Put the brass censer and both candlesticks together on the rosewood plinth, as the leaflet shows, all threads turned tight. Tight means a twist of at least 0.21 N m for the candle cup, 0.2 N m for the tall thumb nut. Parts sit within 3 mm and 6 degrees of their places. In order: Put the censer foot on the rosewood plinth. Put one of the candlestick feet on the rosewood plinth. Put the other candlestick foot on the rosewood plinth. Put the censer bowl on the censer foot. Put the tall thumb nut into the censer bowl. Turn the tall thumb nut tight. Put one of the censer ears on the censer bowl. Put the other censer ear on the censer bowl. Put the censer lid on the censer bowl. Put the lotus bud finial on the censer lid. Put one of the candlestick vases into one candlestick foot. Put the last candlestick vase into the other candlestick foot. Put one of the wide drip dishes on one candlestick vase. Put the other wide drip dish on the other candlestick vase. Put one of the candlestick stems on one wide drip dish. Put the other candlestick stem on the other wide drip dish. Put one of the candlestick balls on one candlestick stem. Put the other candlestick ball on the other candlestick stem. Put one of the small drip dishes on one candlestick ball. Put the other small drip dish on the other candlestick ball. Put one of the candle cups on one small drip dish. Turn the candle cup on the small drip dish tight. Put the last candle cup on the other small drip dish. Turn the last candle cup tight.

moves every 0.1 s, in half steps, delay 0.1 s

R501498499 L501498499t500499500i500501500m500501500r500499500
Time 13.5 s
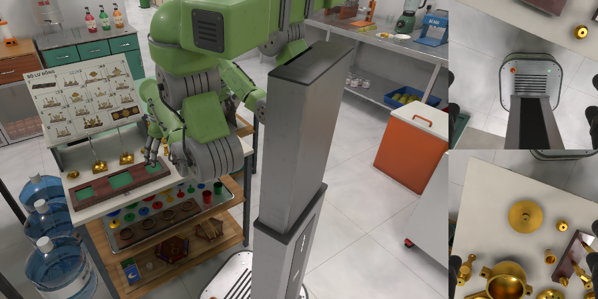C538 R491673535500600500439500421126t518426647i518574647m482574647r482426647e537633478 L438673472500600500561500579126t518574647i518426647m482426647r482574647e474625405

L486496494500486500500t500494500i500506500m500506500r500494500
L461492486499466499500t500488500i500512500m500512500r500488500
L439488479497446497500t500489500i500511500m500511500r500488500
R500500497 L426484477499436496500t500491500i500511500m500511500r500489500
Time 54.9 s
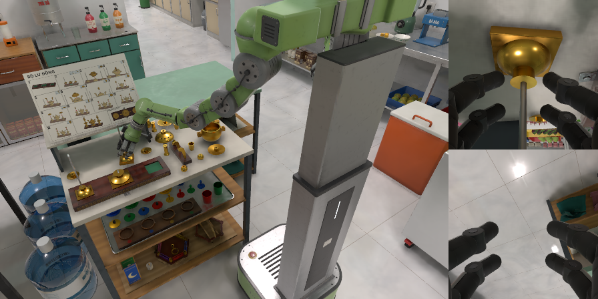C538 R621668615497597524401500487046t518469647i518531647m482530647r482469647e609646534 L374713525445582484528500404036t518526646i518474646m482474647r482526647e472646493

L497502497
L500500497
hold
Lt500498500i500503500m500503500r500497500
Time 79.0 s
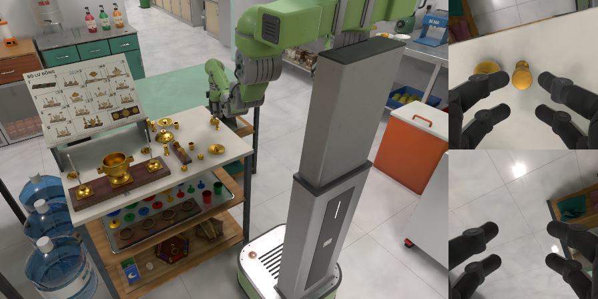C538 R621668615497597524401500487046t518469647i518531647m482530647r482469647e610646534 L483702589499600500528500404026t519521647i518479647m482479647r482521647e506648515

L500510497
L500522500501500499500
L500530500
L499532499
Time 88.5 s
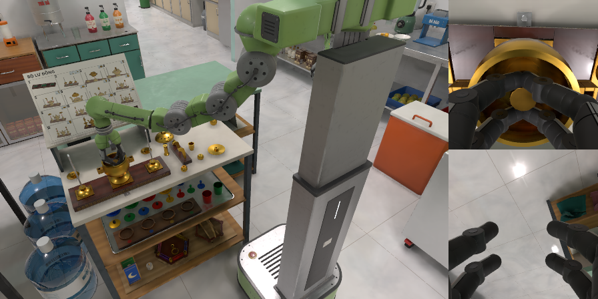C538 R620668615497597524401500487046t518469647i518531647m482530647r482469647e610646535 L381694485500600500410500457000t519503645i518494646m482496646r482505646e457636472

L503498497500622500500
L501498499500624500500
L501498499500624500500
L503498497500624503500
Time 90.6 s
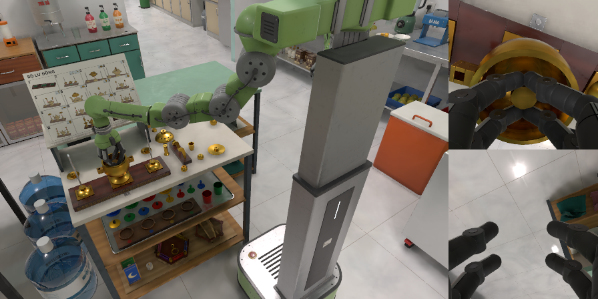C538 R620668615497597524401500487046t518469647i518531647m482530647r482469647e610646535 L381693485501600500557500582000t519508646i518493646m482493646r482507646e457629472

L506496500500376500500r500504501
L501498499500376500500m500499500r500501500
L501500499500376500500
L500498500500376500500
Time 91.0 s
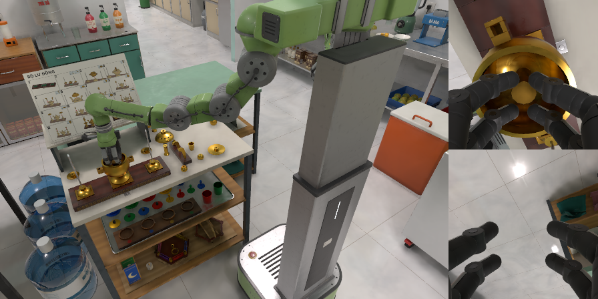C538 R621668615497597524401500487046t518469647i518531647m482530647r482469647e610646535 L381692485500600500473500596008t518512646i518488646m482488647r482513647e457632472

L501498499500376500500
L503498497499376501500
L504498499499376501500
L503498500500376500500
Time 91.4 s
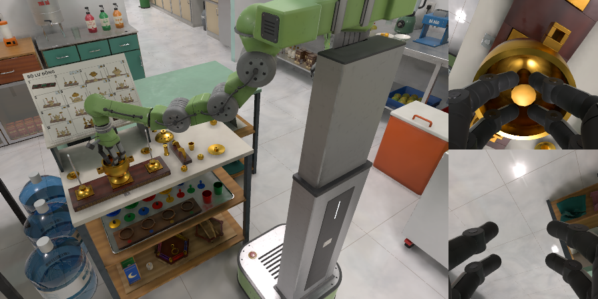C538 R620668615497597524401500487046t518469647i518531647m482530647r482469647e610646535 L381692485500600500408500540008t518512646i518488646m482488646r482512647e457633472

L503498500500376500500
L501498499500376500500
L501498499500376500500
L501496499499376501500
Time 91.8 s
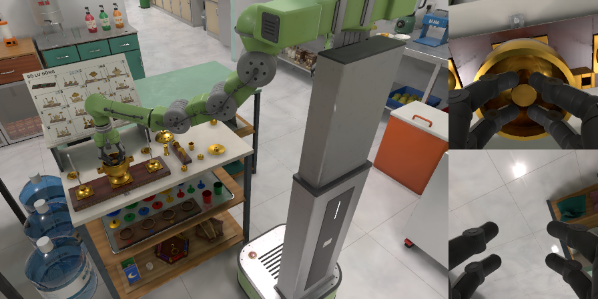C538 R620668615497597524401500487046t518469647i518531647m482530647r482469647e610646535 L381692485501600500411500455008t518512646i518488646m482488646r482512647e457635472

L504498499499376501500
L503498500501376501500
L501498499501376501500
L501498499500376500500
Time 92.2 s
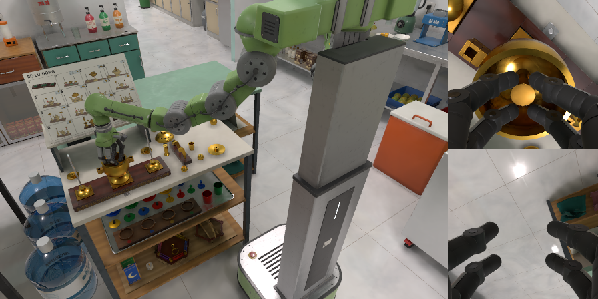C538 R620668615497597524401500487046t518469647i518531647m482530647r482469647e610646535 L381692485500600500479500402008t518512646i518488646m482488646r482512647e457636472

L503498500500376500500
L503498500500376500500
L504498499500376500500
L503498497500374500500
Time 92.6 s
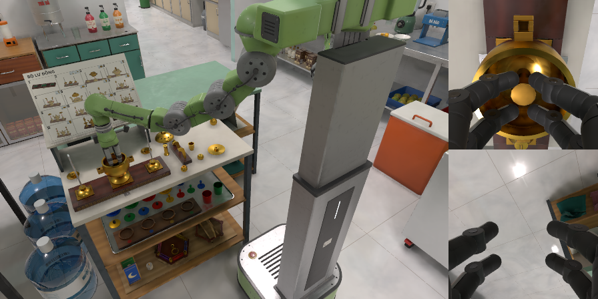C538 R620668615497597524401500487046t518469647i518531647m482530647r482469647e610646535 L381692485500600500561500421008t518512646i518488646m482488646r482512647e457637472

L501504499499376501500
L501510499499384501500t500498500i500502500m500502500r500497500
L503510500501424501500t500495500i500504500m500504500r500495500
Li500504500m500504500r500495500
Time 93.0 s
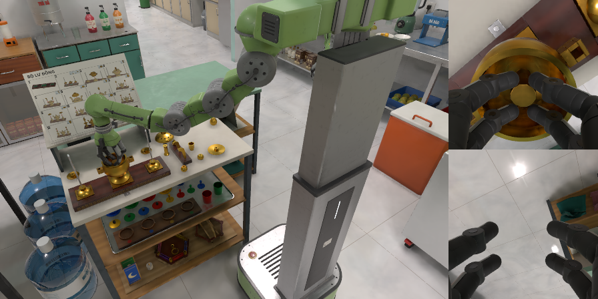C538 R620668615497597524401500487046t518469647i518531647m482530647r482469647e610646535 L381693485500600499600499496008t518512646i518488646m482489646r482512647e457637472

Lt500495500i500505500m500505500r500495500
L503498497500500500500t500495500i500505500m500505500r500495500
Lt500494498i500508497m500508497r500491496
Lt500481490i500526485m500526485r500473484
Lt500475485i500535477m500534477r500465477
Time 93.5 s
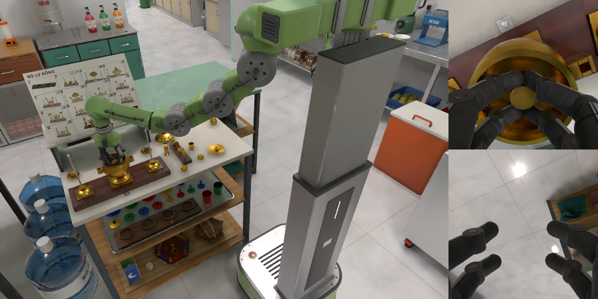C538 R621668615497597524401500487046t518469647i518531647m482530647r482469647e610646535 L381694485500600500600500509000t518507647i518492647m482493647r482507647e457637472

L501498499500508500500r500467478
L501496499500550500500m500532479
L504496499500594500500m500533478r500467478
L504496499500618500500t499476485i500536476m500535476r500465476
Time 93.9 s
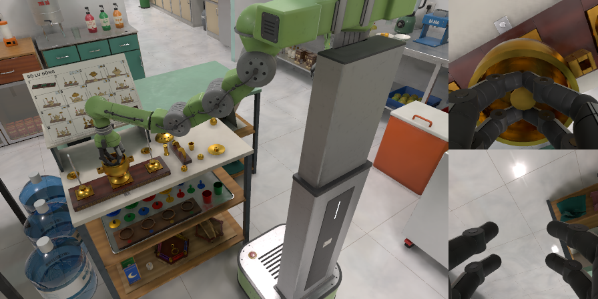C538 R620668615497597524401500487046t518469647i518531647m482530647r482469647e610646535 L381694485500600500600500496000t519504646i518494646m482495646r482504646e457637472

L503498500500624500500t499474482i500539471m500538471r500461471
L503496500500626500500t499471479i500542467m500541467r500459467
L504496499500624500500r500458466
L503496497500624500500
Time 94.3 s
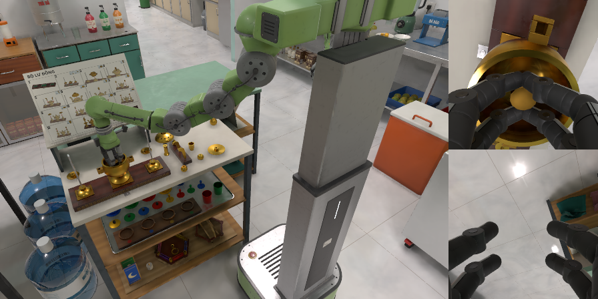C538 R620668615497597524401500487046t518469647i518531647m482530647r482469647e610646535 L381694485500600500562500422000t519503645i518494646m482495646r482504646e457637472

L501496499500624500500
L504496499500624500500
L504496499500624500500
L504496499500624500500
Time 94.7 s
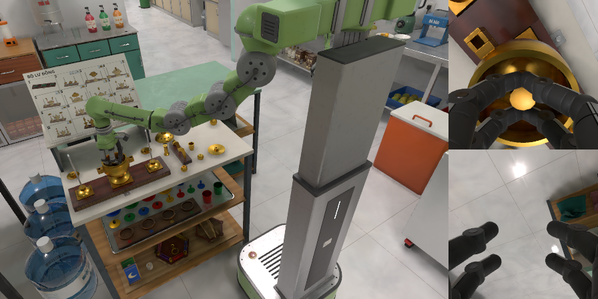C538 R620668615497597524401500487046t518469647i518531647m482530647r482469647e610646535 L381694485500600500480500402000t519503645i518494646m482495646r482504646e457636472

L504496499500626500500
L504496499500626500500
L504496499500624500500
L503496497500624500500
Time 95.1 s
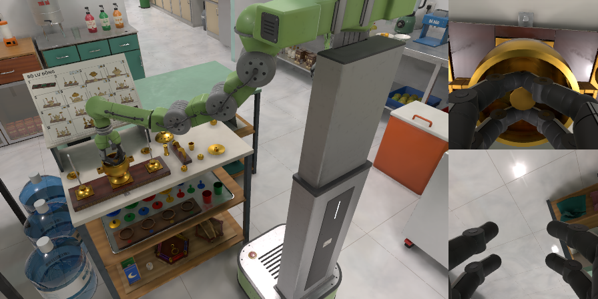C538 R620668615497597524401500487046t518469647i518531647m482530647r482469647e610646535 L381694485500600500411500454000t519503645i518494646m482495646r482504646e457635472

L503496497500626500500
L503496497500624500500
L503496497500624500500
L503496497500624500500m500541467
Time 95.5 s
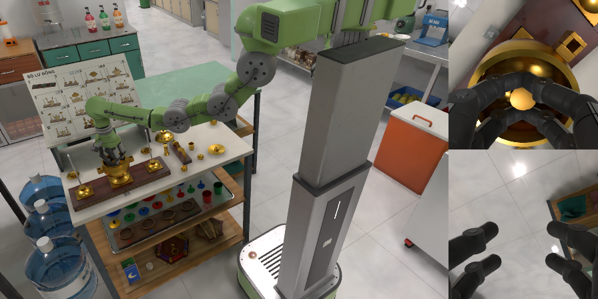C538 R620668615497597524401500487046t518469647i518531647m482530647r482469647e610646535 L381694485500600500408500539000t519503645i518494646m482495646r482504646e457634472

L503496497500624500500
L503496497500624500500
L503496497500624500500
L501496499501626501500
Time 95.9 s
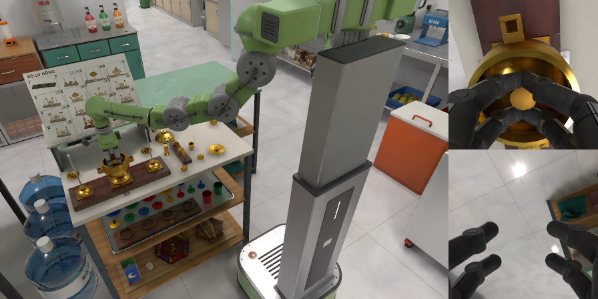C538 R620668615497597524401500487046t518469647i518531647m482530647r482469647e610646535 L381694485501600500471501596000t519503645i518494646m482495646r482504646e457631472

L501496499501624501500
L503496497500624500500
L503496497500616500500
L501496499500576500500
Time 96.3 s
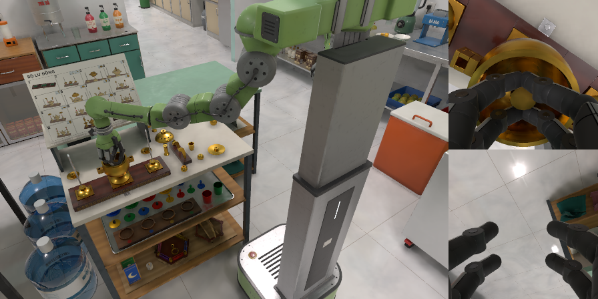C538 R620668615497597524401500487046t518469647i518531647m482530647r482469647e610646535 L381694485500600499565500576000t519503645i518494646m482495646r482504646e457629472

L503496497500530500500
hold
hold
Lt499472480m500541468r500459467
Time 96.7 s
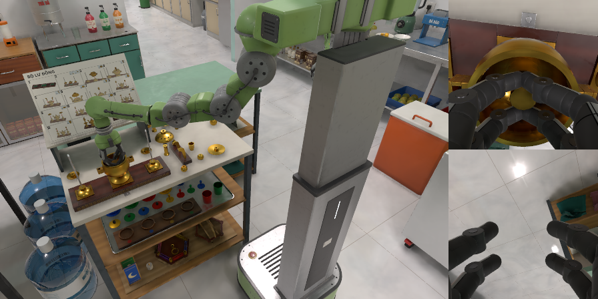C538 R620668615497597524401500487046t518469647i518531647m482530647r482469647e610646535 L381694485500600500580500559000t519503645i518494646m482495646r482504646e457628472

L504494499501492501500t500480487i500533478m500532478r500468478
L504488499501452501500t500495496i500513493m500512493r500489493
L503482497500406500500t499507501i500496500m500495500r500506500
L503482500500380500500t499508501i500494501m500494501r500507501
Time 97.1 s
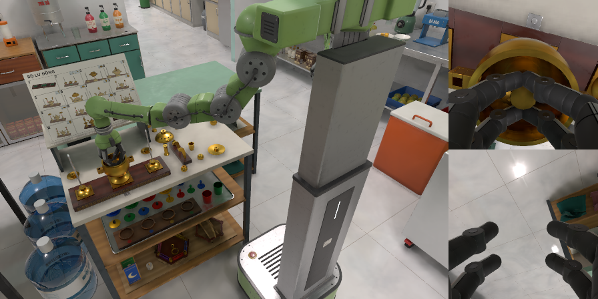C538 R620668615497597524401500487046t518469647i518531647m482530647r482469647e610646535 L381694485500600500566500575000t519505646i518494646m482494646r482505646e458629472

L504486499500376500500i500494501r500506501
L506494500500376500500r500505501
L503498500500374500500r500502500
L501502501500376500500m500499500
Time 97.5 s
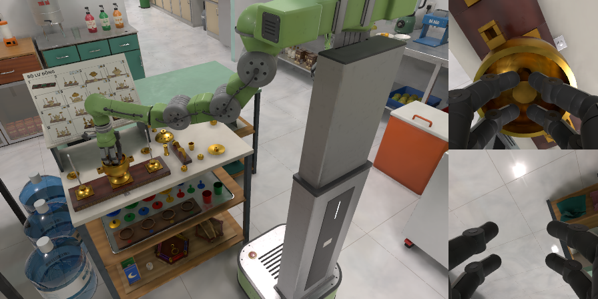C538 R621668615497597524401500487046t518469647i518531647m482530647r482469647e610646535 L381692485500600500483500599008t518512646i518488647m482489647r482512647e457631472

L501500499500376500500
L501498499500376500500
L503498497500376500500
L504498499500376500500
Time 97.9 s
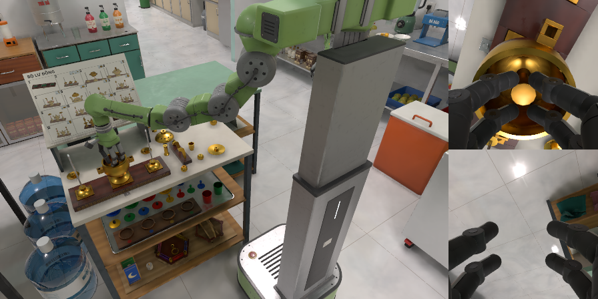C538 R620668615497597524401500487046t518469647i518531647m482530647r482469647e610646535 L381692485500600500413500550008t518512646i518488647m482488647r482512646e457633472

L504498499500376500500
L503496500500376500500
L501498499500376500500
L501498499500376500500
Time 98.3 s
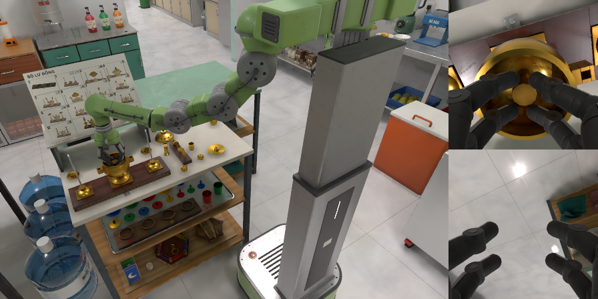C538 R620668615497597524401500487046t518469647i518531647m482530647r482469647e610646535 L381692485500600500406500465008t518512646i518488647m482488647r482512646e457635472

L501498499500376500500
L503498500500374500500
L503498500500376500500
L503498500500376500500
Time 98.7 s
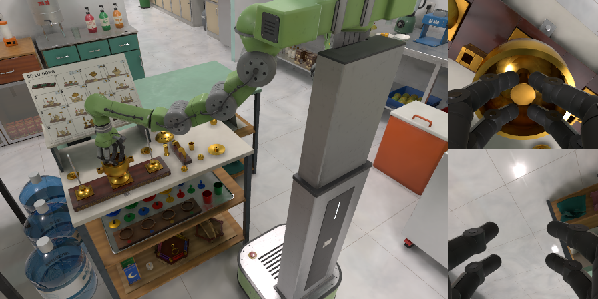C538 R620668615497597524401500487046t518469647i518531647m482530647r482469647e610646535 L381692485500600500468500405008t518512646i518488647m482488647r482512646e457636472

L501496499500376500500
L503498497500378500500
L501498499500376500500
L501498499500376500500
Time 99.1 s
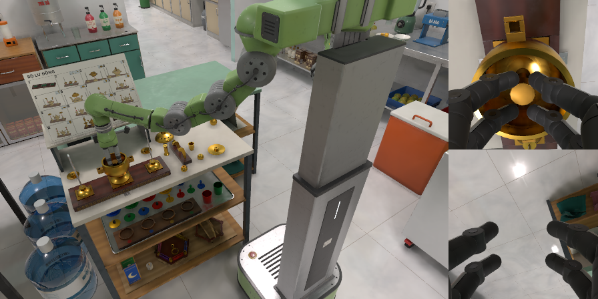C538 R620668615497597524401500487046t518469647i518531647m482530647r482469647e610646535 L381692485500600500552500415008t518512646i518488647m482488647r482512646e457637472

L503498500500376500500
L504506499500376500500
L503512500500382500500t500497500i500503500m500503500r500498500
L501508499501424501500t500495500i500505500m500505500r500496500
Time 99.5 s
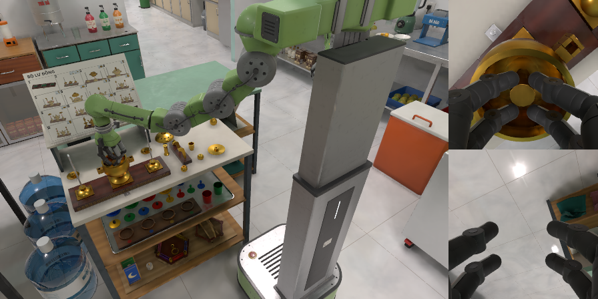C538 R620668615497597524401500487046t518469647i518531647m482530647r482469647e610646535 L381693485501600500599499486008t518512646i518488647m482488647r482512646e457637472

L501502499501470501500i500505500m500505500r500496500
Lt500495500i500506500m500506500r500495500
Li500500499r500498500
Lt500488494i500519491m500518491r500483492
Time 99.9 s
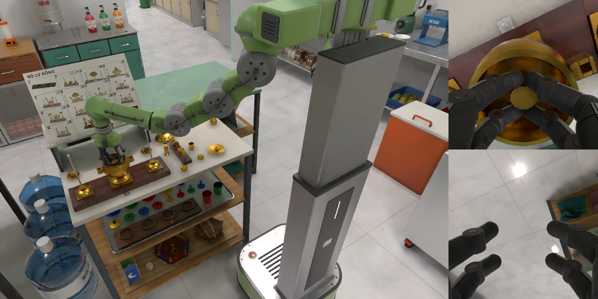C538 R620668615497597524401500487046t518469647i518531647m482530647r482469647e610646535 L381694485500600500600500509000t519507647i518492648m482493648r482508647e457638472

Lt500476485i500535477m500534477r500466478
Lt500469478i500544465m500543464r500458466
L504496499500508500500t500472481i500540469m500540469r500462471
L504496499500548500500t499478487i500533478m500533478r500470480
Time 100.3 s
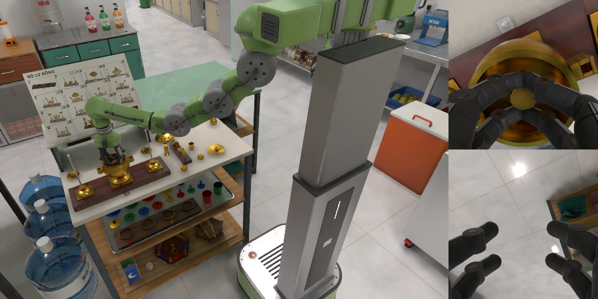C538 R620668615497597524401500487046t518469647i518531647m482530647r482469647e610646535 L381694485500600500600500509000t519504645i518495646m482495646r482505645e457638472

L504496499500594500500t499479488i500532479m500532479r500470481
L504496499500618500500
L504496499500624500500t499476485i500536475m500536475r500467477
L504496499500624500500t499473482i500539471m500539470r500463473
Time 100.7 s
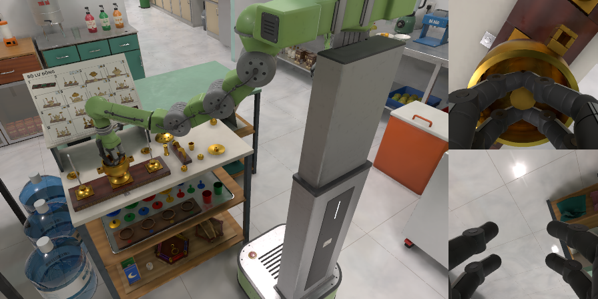C538 R620668615497597524401500487046t518469647i518531647m482530647r482469647e610646535 L381694485500600500585500447000t519504646i518494646m482495646r482505645e457637472

L504496499500626500500t499471479i500542466m500542466r500460468
L504496499500626500500
L504496499500624500500
L504496499501624501500r500460469
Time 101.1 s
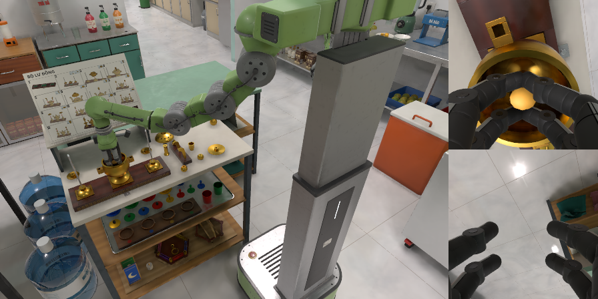C538 R620668615497597524401500487046t518469647i518531647m482530647r482469647e610646535 L381694485501600500512500401000t519504645i518495646m482495646r482505645e457636472

L504496499501624501500
L504496499499626501500
L504496499499626501500
L503496497500624500500
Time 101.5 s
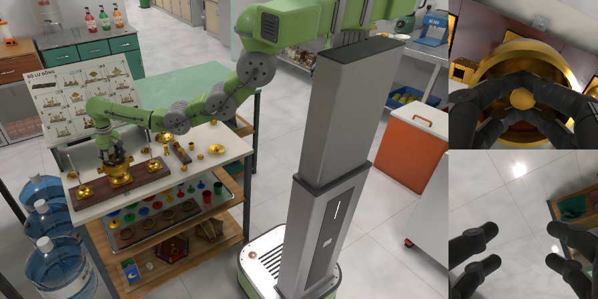C538 R620668615497597524401500487046t518469647i518531647m482530647r482469647e610646535 L381694485500600500431500428000t519504645i518495646m482496646r482505645e457636472

L503496497500624500500
L503496497500624500500
L504496499500624500500
L503496497500626500500
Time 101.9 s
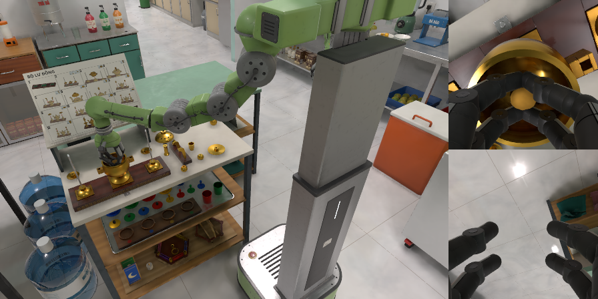C538 R620668615497597524401500487046t518469647i518531647m482530647r482469647e610646535 L381694485500600500400500507000t519504645i518495646m482496646r482505645e457634472

L503496497501626501500
L503496497501624501500
L504496499500624500500
L504496499500624500500
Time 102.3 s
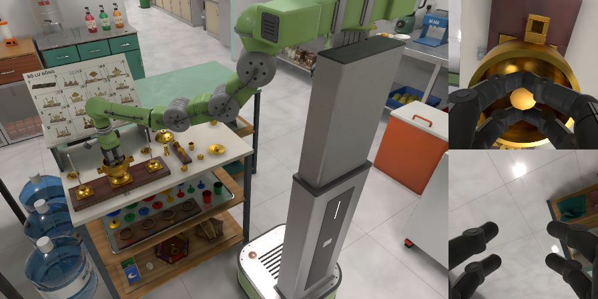C538 R620668615497597524401500487046t518469647i518531647m482530647r482469647e610646535 L381694485500600500442500581000t519504645i518495646m482496646r482505645e458633472

L503496500500624500500
L503496497501626501500
L503496497501626501500
L504496499500624500500
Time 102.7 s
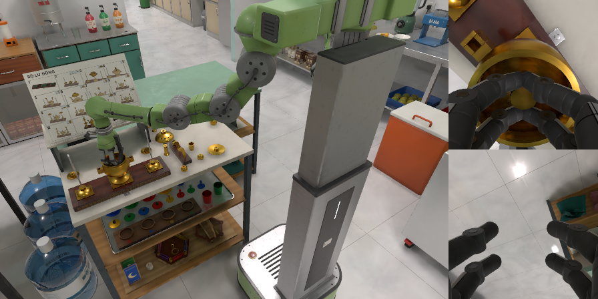C538 R620668615497597524401500487046t518469647i518531647m482530647r482469647e610646535 L381694485500600500526500596000t519504645i518495646m482496646r482505645e457630472

L504496499500616500500
L504496499500576500500
hold
L504496499500506500500
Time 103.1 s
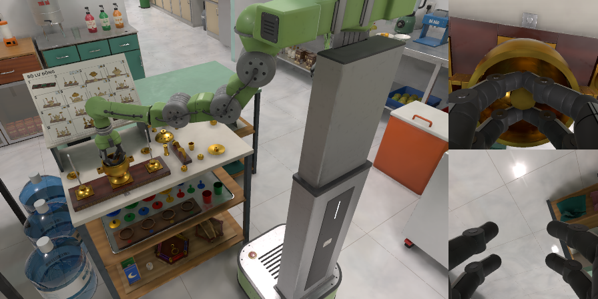C538 R620668615497597524401500487046t518469647i518531647m482530647r482469647e610646535 L381695485500600500580500560000t519504645i518494646m482496646r482505645e458628472

hold
hold
Lt499472480i500542467m500541467r500461469
L504494499500488500500t499479487i500533477m500532477r500469479
L504488499500448500500t499495496i500512493m500511493r500489494
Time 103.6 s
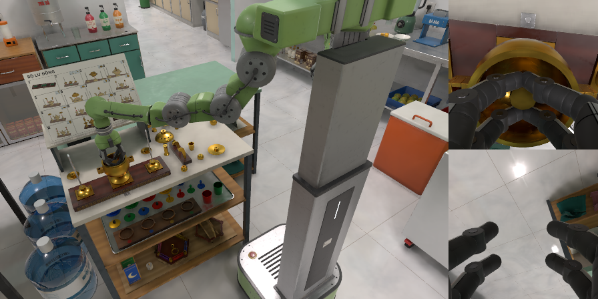C538 R620668615497597524401500487046t518469647i518531647m482530647r482469647e610646535 L381695485500600500581500559000t519504645i518494646m482496646r482505645e457628472

L504482499500404500500t499507501i500496500m500495500r500505501
L504482499499380501500t499507501i500494500m500493500r500507501
L504486499499374501500t500505501i500494501
L504494499500374500500t500503501i500495501r500505501
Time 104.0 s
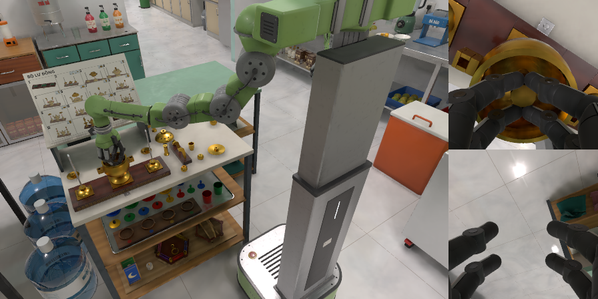C538 R620668615497597524401500487046t518469647i518531647m482530647r482469647e610646535 L381692485500600500527500596004t518510646i518491646m482490646r482509646e458630472

L501498499501376501500i500498501r500502501
L500498500500374500500
L501500499500376500500
L501498499500376500500
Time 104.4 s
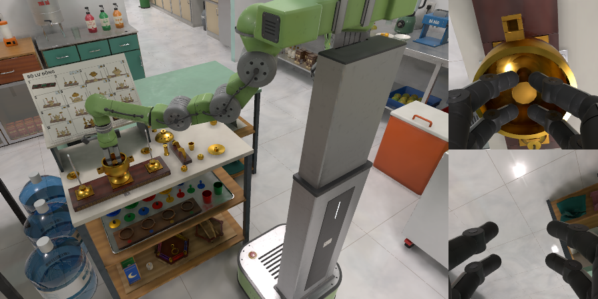C538 R621668615497597524401500487046t518469647i518531647m482530647r482469647e610646535 L381692485500600500452500588009t518512647i518488647m482488646r482512647e458632472

L504498499500376500500
L503496500500376500500
L503498500500376500500
L501498499500376500500
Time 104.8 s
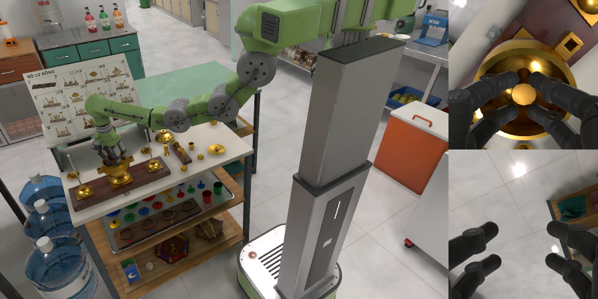C538 R620668615497597524401500487046t518469647i518531647m482530647r482469647e610646535 L381692485500600500402500519009t518512647i518488647m482488646r482512647e457634472

L501498499500376500500
L501498499500376500500
L504498499500376500500
L503498500500376500500
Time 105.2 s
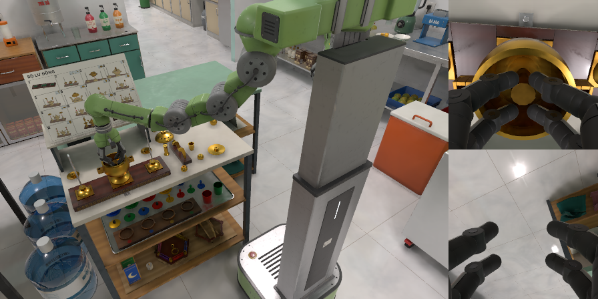C538 R620668615497597524401500487046t518469647i518531647m482530647r482469647e610646535 L381692485500600500423500436009t518512647i518488647m482488646r482512647e457635472

L503498500500376500500
L501496499500376500500
L503498497500376500500
L501498499500376500500
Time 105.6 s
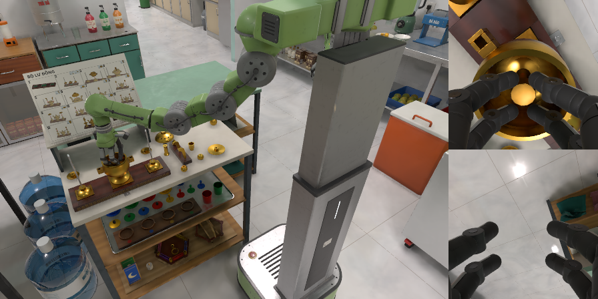C538 R620668615497597524401500487046t518469647i518531647m482530647r482469647e610646535 L381692485500600500512500401009t518512647i518488647m482488646r482512647e457636472

L501498499500376500500
L503498500500376500500
L504500499500376500500
L504506499500374500500
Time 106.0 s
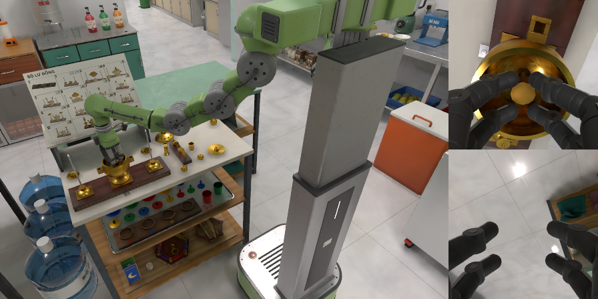C538 R620668615497597524401500487046t518469647i518531647m482530647r482469647e610646535 L381692485500600500578500437009t518512647i518488647m482488646r482512647e457637472

L501510499499382501500t500497500i500504500m500502501r500496500
L501508499500424500500t500494500i500506500m500504501r500494500
L501502499501470501500i500506500m500505500r500494500
Lt500494499i500501499m500507499r500494499
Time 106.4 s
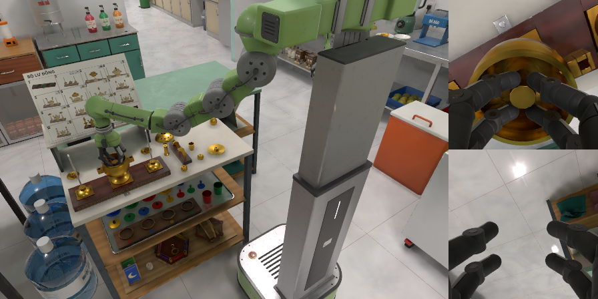C538 R620668615497597524401500487046t518469647i518531647m482530647r482469647e610646535 L381694485501600500600499508003t518510647i518490647m482489647r482510647e457637472

Lt500493496i500510495m500510495r500490495
Lt500481490i500528485m500526485r500473485
L501498499500508500500t500476486i500535478m500533478r500467478
L501498499500548500500t500476486i500535477m500534478r500467477
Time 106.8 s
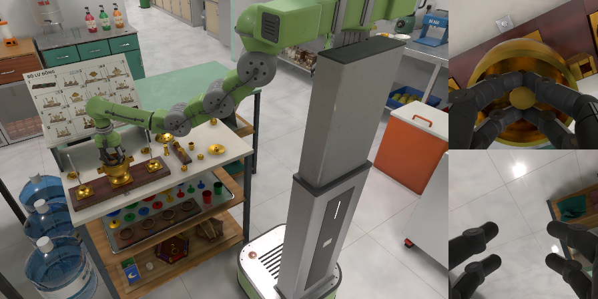C538 R620668615497597524401500487046t518469647i518531647m482530647r482469647e610646535 L381694485500600500600500510000t519505646i518494646m482494646r482505646e457638472

L504496499500594500500t499479487i500532479m500531480r500469479
L504496499500618500500
L503498500500624500500t499476485i500536475m500534476r500465475
L504496499500624500500t500474482i500539471m500537472r500462471
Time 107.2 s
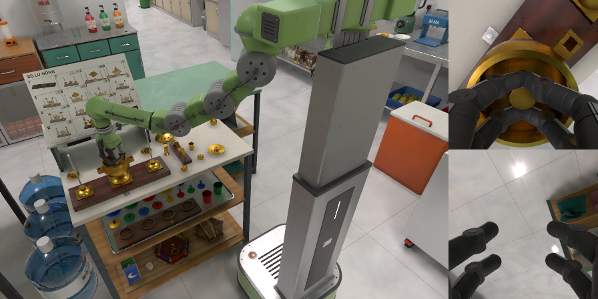C538 R620668615497597524401500487046t518469647i518531647m482530647r482469647e610646535 L381694485500600500585500447000t519504645i518494646m482495646r482505646e457637472

L504496499500624500500t500471480i500542467m500540468r500459467
L503498500500626500500
L504496499500626500500
L504496499500624500500t499472480
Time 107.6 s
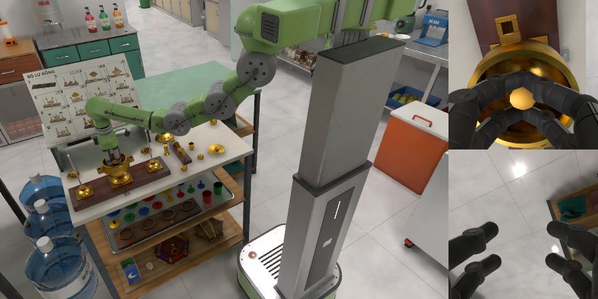C538 R620668615497597524401500487046t518469647i518531647m482530647r482469647e610646535 L381695485500600500524500403000t519503645i518494646m482495645r482504646e457637472

L504496499500624500500
L504496499500624500500
L504496499500626500500
L504496499500624500500
